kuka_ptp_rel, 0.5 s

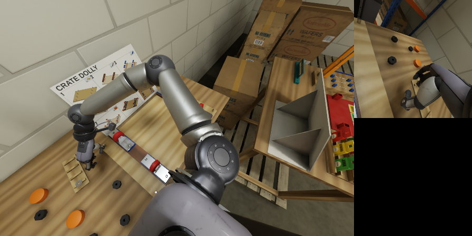R joints 106 32 63 98 -41 -53 -72, 422 25 95, 0 0 -100, -42 91 0, 20, tips 13 17 90, 14 61 91, 6 37 62, -8 34 55. Torso joints 735. Base. Head -54 57. Camera 92 -58 594, 31 -44 -84, -81 -58 0

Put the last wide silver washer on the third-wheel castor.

PTP_REL {A1 -9.19, A2 -20.04, A3 2.61, A4 -21.94, A5 0.61, A6 0.04, A7 -0.27}
GRIP(20.2)
SET_torso({t1 -0.8})
